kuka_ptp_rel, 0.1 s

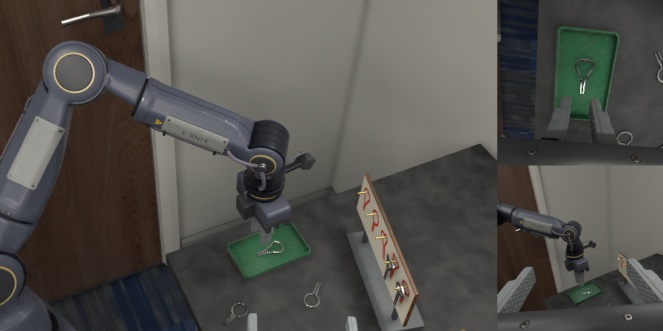R joints 24 -11 -4 120 70 79 65, 377 -192 337, 50 87 -7, 87 -50 -3, 110. L joints 6 43 32 85 136 -70 38, 523 122 72, 2 0 -100, -3 -100 0, 22. Torso joints 402. Camera 78 -518 1095, 36 57 -74, 86 -50 4

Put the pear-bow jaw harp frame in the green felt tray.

L: PTP_REL {A1 0.09, A2 -3.54, A3 0.51, A4 3.01, A5 -1.10, A6 2.79, A7 1.54}
L: GRIP(61.9)
